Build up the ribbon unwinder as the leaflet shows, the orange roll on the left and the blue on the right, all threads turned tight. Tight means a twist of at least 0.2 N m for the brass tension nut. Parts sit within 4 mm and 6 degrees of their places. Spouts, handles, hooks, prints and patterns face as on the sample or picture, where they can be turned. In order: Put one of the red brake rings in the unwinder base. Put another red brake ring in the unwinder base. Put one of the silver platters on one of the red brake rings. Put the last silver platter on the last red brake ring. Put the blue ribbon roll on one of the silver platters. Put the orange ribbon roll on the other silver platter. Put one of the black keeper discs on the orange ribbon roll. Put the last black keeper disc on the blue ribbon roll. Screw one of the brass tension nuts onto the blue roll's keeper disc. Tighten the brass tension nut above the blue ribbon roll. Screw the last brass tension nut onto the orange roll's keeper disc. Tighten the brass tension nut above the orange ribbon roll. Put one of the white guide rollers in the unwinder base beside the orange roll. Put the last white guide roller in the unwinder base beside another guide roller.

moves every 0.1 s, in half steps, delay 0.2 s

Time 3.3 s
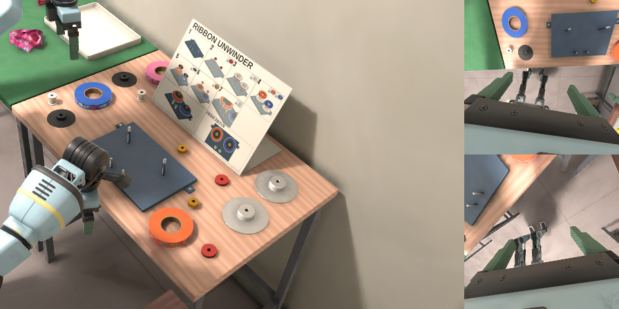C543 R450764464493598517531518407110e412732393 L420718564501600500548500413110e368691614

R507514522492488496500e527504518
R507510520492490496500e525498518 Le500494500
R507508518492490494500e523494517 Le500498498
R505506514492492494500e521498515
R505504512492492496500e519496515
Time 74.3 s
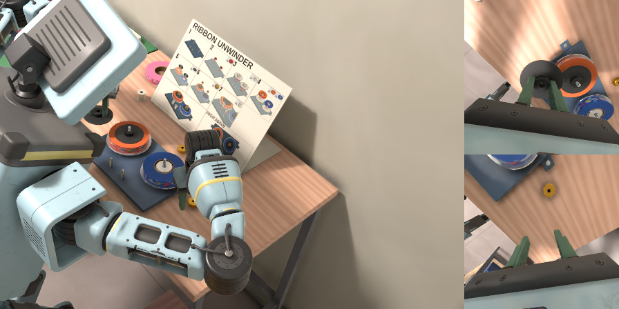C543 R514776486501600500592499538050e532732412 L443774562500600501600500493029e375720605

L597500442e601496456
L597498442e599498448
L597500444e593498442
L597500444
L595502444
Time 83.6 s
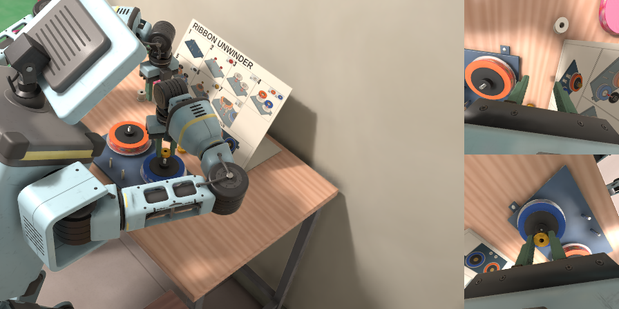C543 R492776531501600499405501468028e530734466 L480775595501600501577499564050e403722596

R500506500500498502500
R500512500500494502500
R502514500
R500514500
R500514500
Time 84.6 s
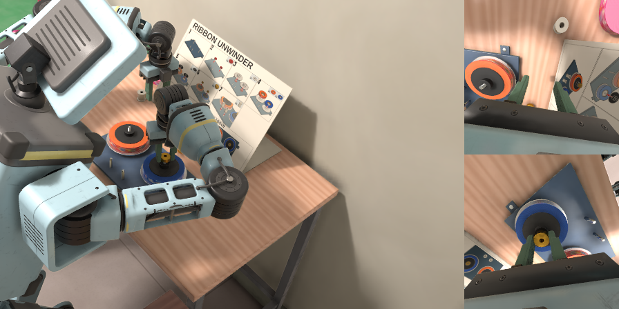C543 R492782531500600499406500465028e530737465 L480775595501600501577499564050e403722596

hold
hold
R500502500500546500500e500494500
R500502500500592500500
R500502500500610500500
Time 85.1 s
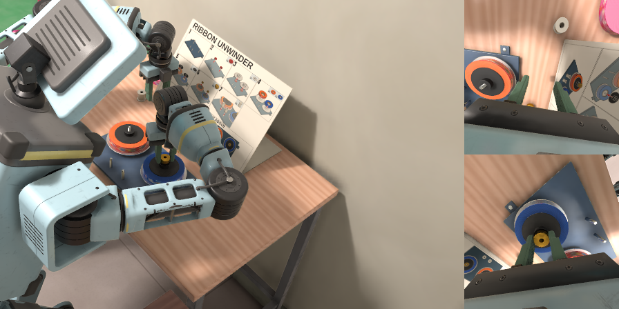C543 R492782531500600499405500468028e530738465 L480775595501600501577499564050e403722596

R500502500500612500500
R500502500500612500500e500496500
R500502500500612500500
R500502500500612500500
R500502500500612500500e500498500
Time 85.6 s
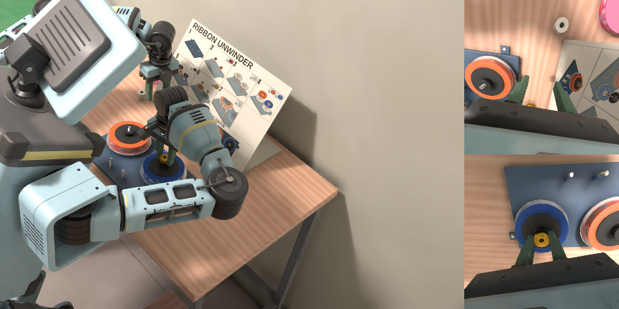C543 R492782531500600500423500564028e530737465 L480775595501600501577499564050e403722596

R498500500500612500500
R498500500500612500500
R498500500500612500500
R498500500500612500500e500496500
R498500502500610500500
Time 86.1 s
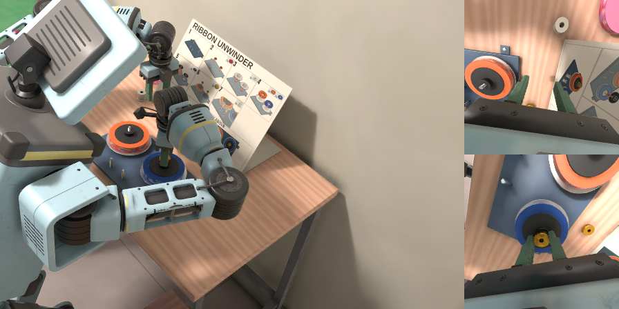C543 R492782531500600500516500599028e530737465 L480775595501600501577499564050e403722596

R498500502500612500500
R498500502500612500500e500496500
R500500502500612500500
R500500502500612500500
R500500502500612500500e500500502
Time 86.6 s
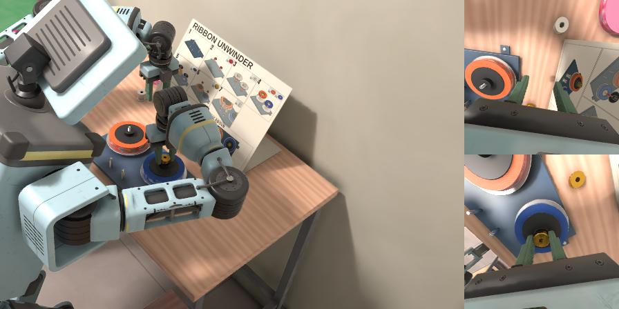C543 R492783531501600500593500537028e530736465 L480775595501600501577499564050e403722596

R500500502500612500500
R500500502500612500500e500494500
R500500502500612500500
R500500502500612500500
R500500502500612500500e502498498
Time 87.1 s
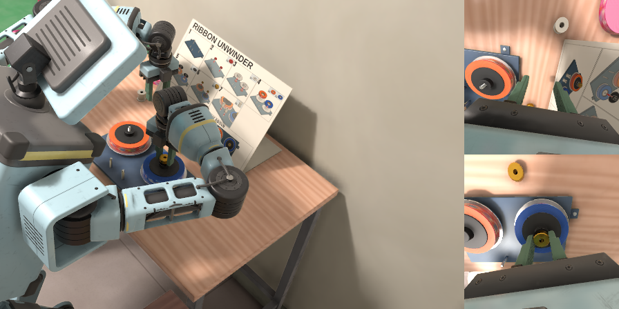C543 R492783531501600500579499439028e530736465 L480775595501600501577499564050e403722596

R500500502500612500500
R500500502500612500500
R500500502500612500500e500496500
R500500502500612500500
R500500502500604500500
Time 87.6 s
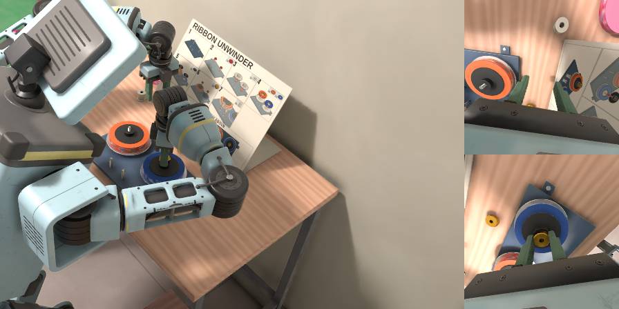C543 R492783531501600499487500401028e530736465 L480775595501600501577499564050e403722596

R500500500500566500500
R500500500500524500500
hold
hold
R500500500500500500510
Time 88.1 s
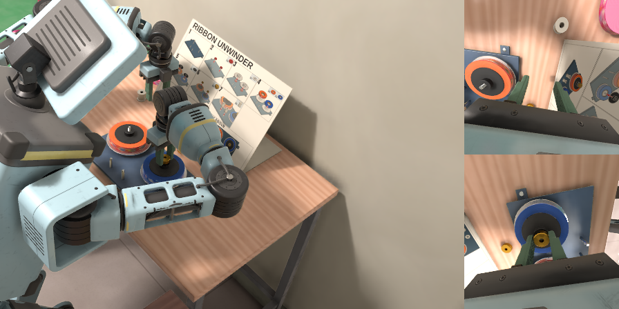C543 R492783531500600499433500426028e530736465 L480775595501600501577499564050e403722596

hold
hold
hold
R500500500500474500500
R500500500500430500500e500494500
R500500500500400500500
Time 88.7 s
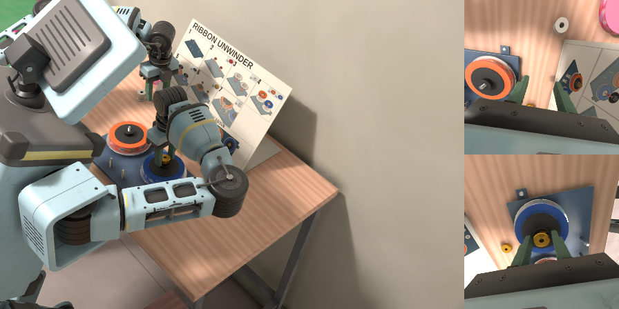C543 R492783531500600499433500426038e530736465 L480775595501600501577499564050e403722596

R500500500500390500500
R500500500500388500500
R500500500500388500500e500498500
R500500500500386500500
R500500500500386500500
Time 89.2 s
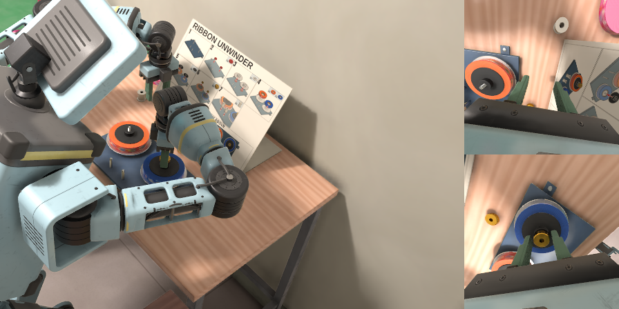C543 R492783531501600500511500401038e530736465 L480775595501600501577499564050e403722596

R500500500500388500500
R500500500500388500500e500498500
R500500500500386500500
R500500500500386500500
R500500500500388500500
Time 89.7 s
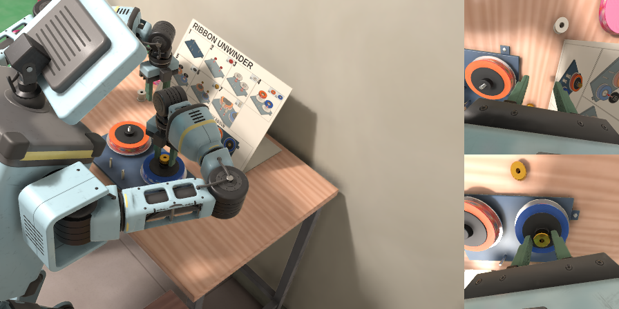C543 R492783531500600500592500460038e530736465 L480775595501600501577499564050e403722596

R500500500500388500500e500498500
R500500500500388500500
R502500500500388500500
R500502500500386500500
R500500500500386500500e500498500
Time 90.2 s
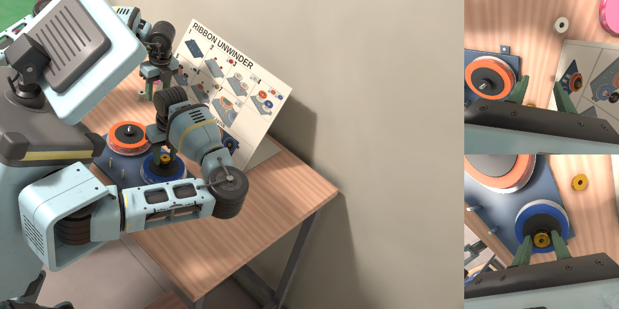C543 R492782531500600500581500559038e530736465 L480775595501600501577499564050e403722596

R500500500500388500500
R500498500500388500500
R500500500500388500500
R500500502502388500500e500496500
R500500500502388500500
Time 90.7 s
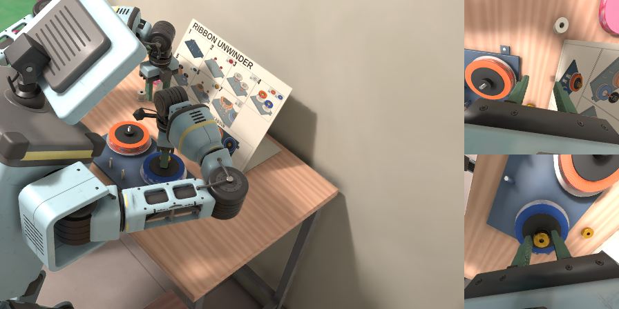C543 R492783531500600499489501599038e530737465 L480775595501600501577499564050e403722596

R500500500500386500500
R500500500500386500500
R500500500500388500500e500498500
R500500500500388500500
R500500500500388500500
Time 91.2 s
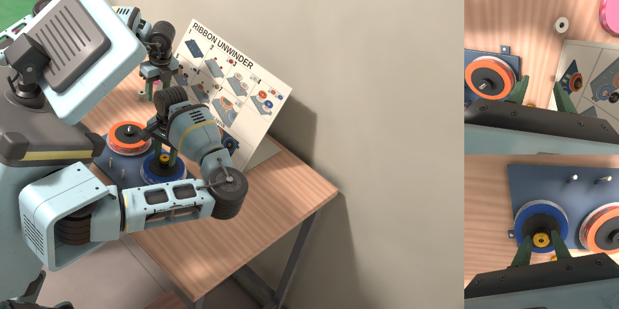C543 R492783531500600499409500540038e530738465 L480775595501600501577499564050e403722596

R500500500500414500461
hold
R500500500500520500500
R500500500500574500500e500494500
R500500500500604500500
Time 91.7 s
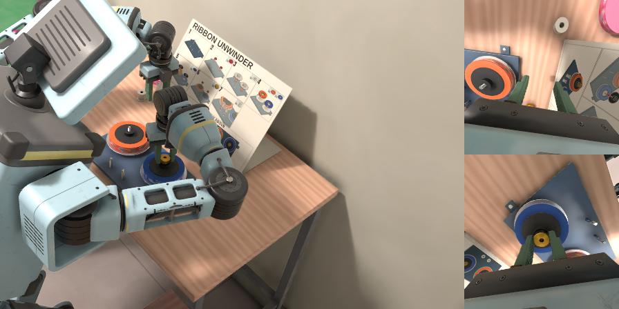C543 R492783531500600499407500463029e530738465 L480775595501600501577499564050e403722596

R500500500500612500500
R500500500500612500500e500498500
R500500500500612500500
R500500500500612500500
R498500500500612500500e500496500
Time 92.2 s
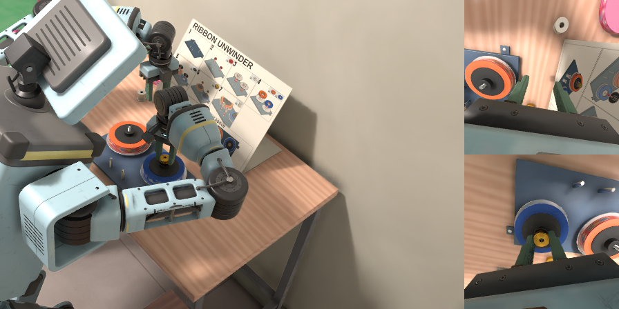C543 R492783531500600499412500547029e530737465 L480775595501600501577499564050e403722596

R498500500500612500500
R498500500500612500500
R498500500500612500500
R498500500500612500500e500496500
R498500502500612500500
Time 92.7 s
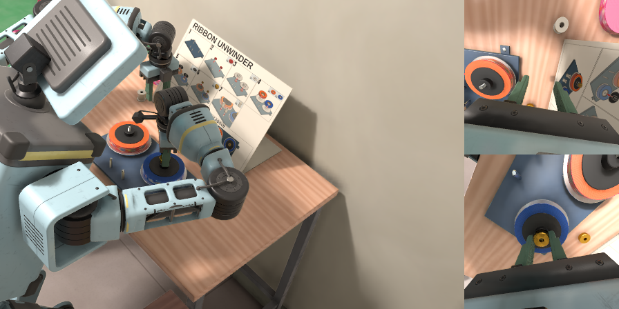C543 R492783531500600500496500600029e530737465 L480775595501600501577499564050e403722596

R498500502500612500500
R498500502500612500500e498496504
R498500502498612500500
R498500502500612500500
R500500502500614500500e500496500
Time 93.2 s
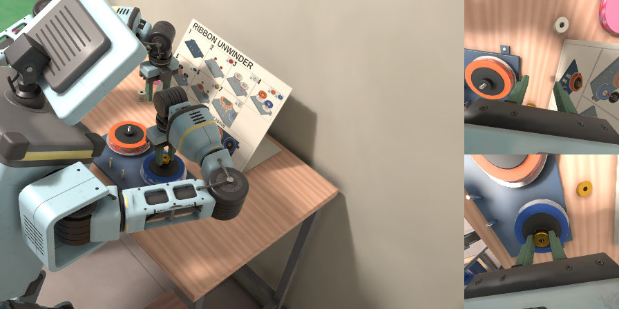C543 R492783531500600500584500554029e530737465 L480775595501600501577499564050e403722596

R500500502500612500500
R500500502500612500500
R500500502500612500500e498498504
R500500502500612500500
R500500502500612502500
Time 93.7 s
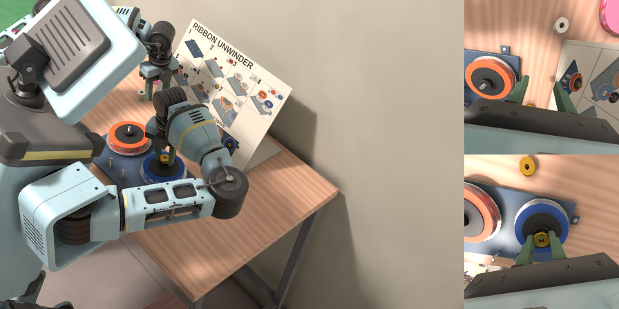C543 R492783531501600500589499455029e530736465 L480775595501600501577499564050e403722596

R500500502500612502500e500496500
R500500502500612500500
R500500502500612500500
R502500502500612500500e500498500
R502500502500612500500
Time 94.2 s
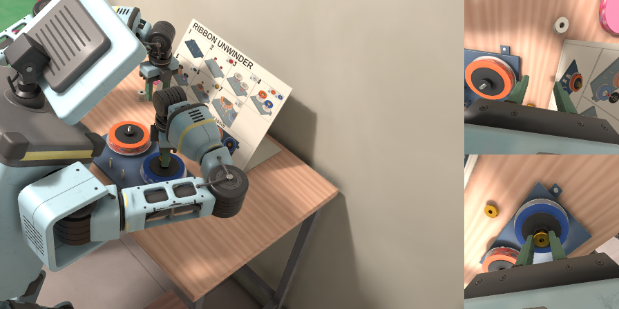C543 R492783531501600499506499400029e530736465 L480775595501600501577499564050e403722596

R502500500500588500500
R500500500500544500500
hold
hold
R500500500500500500510
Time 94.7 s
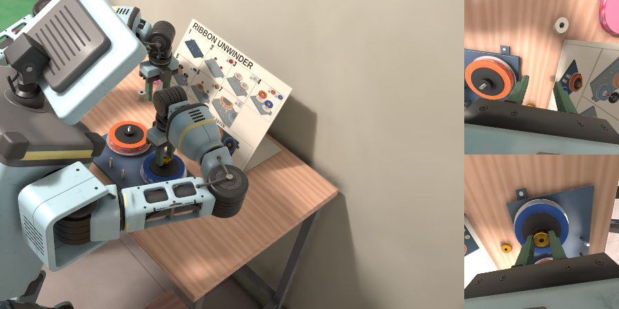C543 R492783531501600499432500427029e530736465 L480775595501600501577499564050e403722596

R500500500500500500509
hold
hold
R500500500500492500500
R500500500500454500500
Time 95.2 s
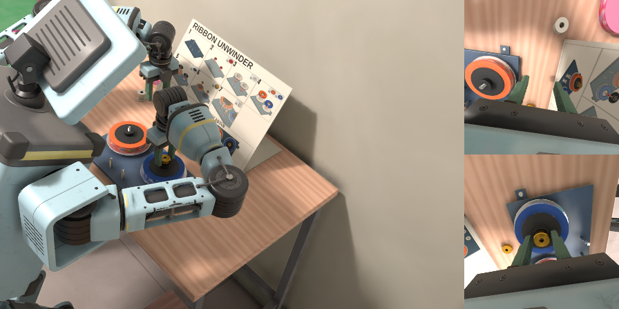C543 R492783531501600499431500427038e530736465 L480775595501600501577499564050e403722596

R500500500500412500500e500496500
R500500500500392500500
R500500500500388500500
R500500500500388500500
R500500500500386502500e502498496
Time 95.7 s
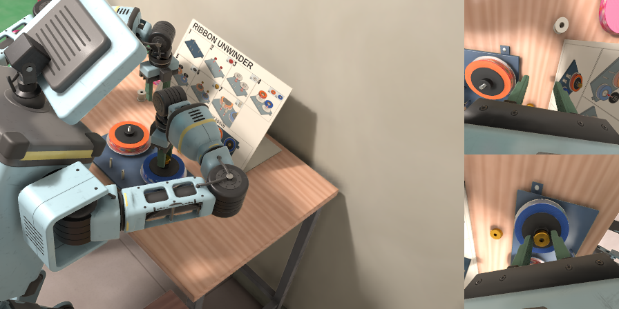C543 R492783531501600499478500402038e530736465 L480775595501600501577499564050e403722596

R500500500500386500500
R500500500500388500500
R500500500500388500500
R500500500500388500500e500500500
R500500500500388500500
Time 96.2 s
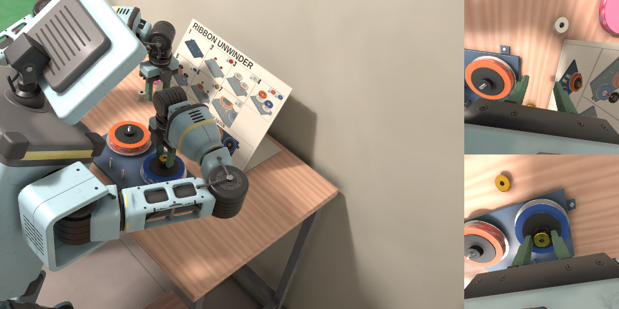C543 R492783531501600500574500432038e530736465 L480775595501600501577499564050e403722596

R500500500500386500500
R500502500500388500500e500500500
R500500500500388500500
R500500500500388500500
R500500500500388500500
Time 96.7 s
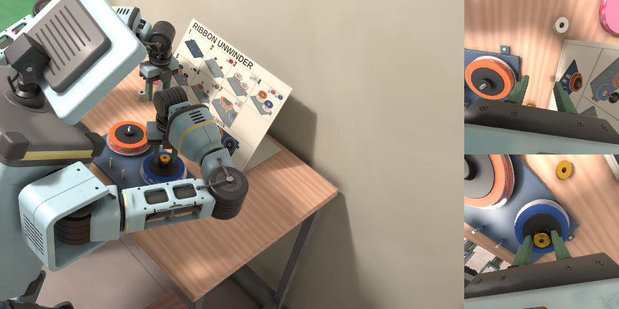C543 R492783531500600500595500530038e530737465 L480775595501600501577499564050e403722596

R500500500500388500500e500496500
R500500500500386500500
R500500500500386500500
R500500500500388500500
R500500500502388500500e500498500
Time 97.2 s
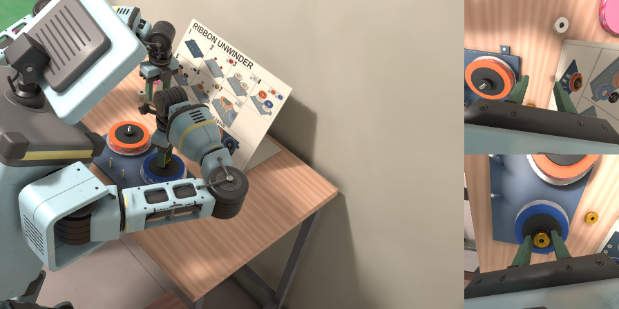C543 R492783531500600500522500597038e530737465 L480775595501600501577499564050e403722596

R500500500502388500500
R500500500500386500500
R500500500500386500500
R500500500500388500500e500498500
R500500500500388500500
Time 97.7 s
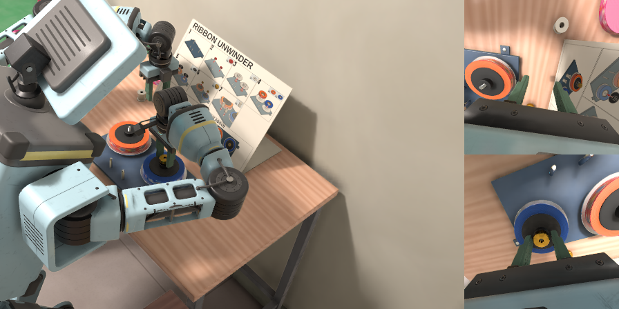C543 R492783531500600500427500568038e530737465 L480775595501600501577499564050e403722596

R500500500500388500500
R500500500500396500462
R500500500500438500500
R500500500500490500500
R500500500500548500500e500494500
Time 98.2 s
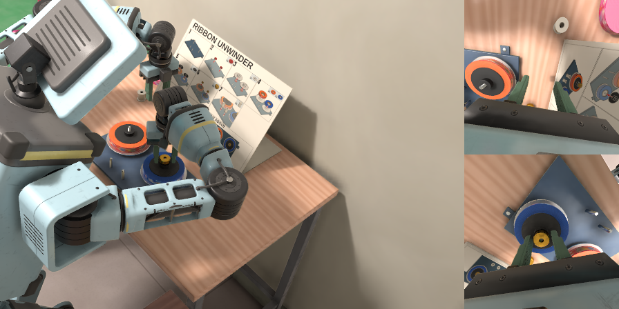C543 R492783531500600499404500473036e530738465 L480775595501600501577499564050e403722596

R500500500500590500500
R500500500500610500500
R500500500500612500500e500496500
R500500500500612500500
R500500500500612500500
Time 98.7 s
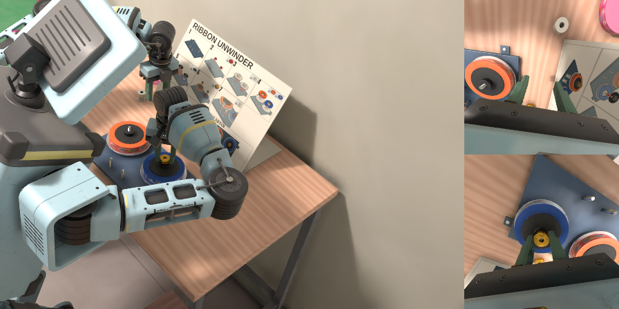C543 R492783531500600499402500519028e530738465 L480775595501600501577499564050e403722596

R498500500500614500500e500498500
R498500500500614500500
R498500500500612500500
R498500500500612500500e500498500
R498500500500612500500
